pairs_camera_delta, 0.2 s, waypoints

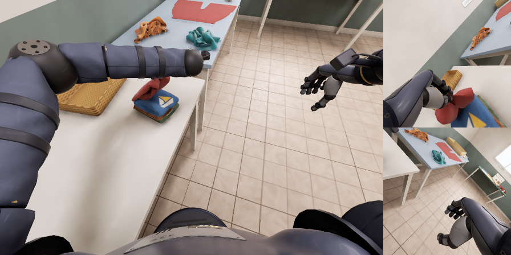R 344 -85 443, 0 57 82, 4 -82 57, 51, tips 15 14 124, 21 79 125, 4 79 125, -12 80 121, -28 82 109. L -131 -208 605, -39 32 86, 59 80 -3, 0, tips 13 -40 125, 22 -52 126, 4 -54 127, -13 -47 122, -28 -49 109. Base. Head -5 55. Camera 557, 0 -57 -82

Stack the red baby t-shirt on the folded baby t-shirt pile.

R: position x=+0 y=+0 z=-1 grip=+1 index index_x=+0 index_y=+0 index_z=+0 middle middle_x=+0 middle_y=+0 middle_z=+0 little little_x=+0 little_y=+0 little_z=+0 | L: position x=+1 y=+2 z=+0 rotation rx=-0.1 ry=+0.3 rz=+0.0 thumb thumb_x=+4 thumb_y=-22 thumb_z=-9 index index_x=-2 index_y=+13 index_z=-5 middle middle_x=+0 middle_y=+9 middle_z=-4 ring ring_x=+0 ring_y=+0 ring_z=+0 little little_x=+0 little_y=+0 little_z=+0 | head pan=-0.1 tilt=+0.0
